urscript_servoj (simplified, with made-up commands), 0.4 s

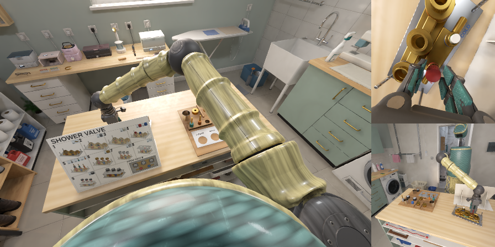R joints 101 -5 55 76 -68 -60 -22, 750 230 924, 0 -1 -100, -100 -5 0, 41. Torso joints 771. Base. Head -16 50. Camera 124 -21 1615, 62 -17 -77, -27 -96 0
servoj([1.7546, -0.0789, 0.9558, 1.3235, -1.1939, -1.0386, -0.3855])
rq_move(162)
set_torso([0.771])
set_base([0.000, 0.000, 0.0000])
set_head([-0.2771, 0.8771])

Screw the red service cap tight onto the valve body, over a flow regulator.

servoj([1.7032, -0.0490, 1.0325, 1.3195, -1.2812, -1.1034, -1.2135])
set_base([0.000, 0.000, 0.0005])
